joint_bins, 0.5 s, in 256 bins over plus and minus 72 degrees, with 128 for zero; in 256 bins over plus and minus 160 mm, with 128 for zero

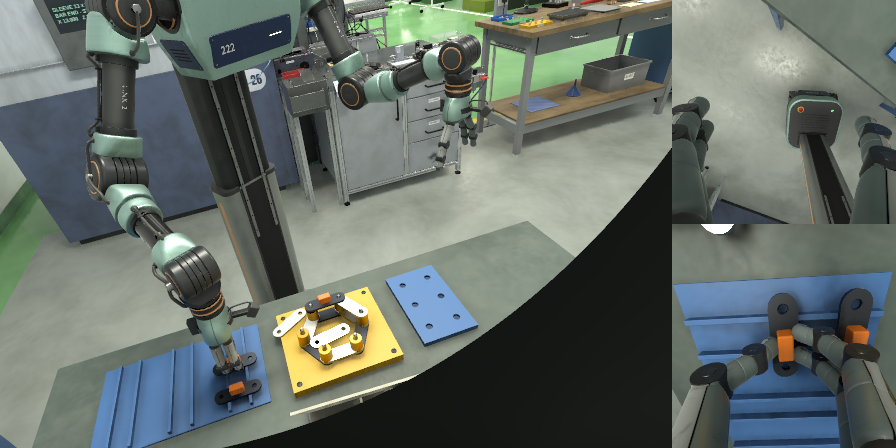R joints -3 28 82 28 -81 27, 392 -421 35, -1 0 -100, 86 -51 0, 10, tips 0 -12 144, 12 15 147, -12 15 147. L joints 18 4 97 4 -115 91, 497 260 210, 0 0 -100, 0 -100 0, 126, tips 0 75 145, 12 -74 147, -12 -74 147. Torso joints 945. Base. Camera 937 -578 680, -61 55 -58, 73 67 -14

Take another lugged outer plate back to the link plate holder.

128 128 128 128 128 128 67 128 99 138 128 149 134 128 152 135 128 128 128 128 128 128 255 128 128 128 128 128 128 128 128 128 128 128 128 128
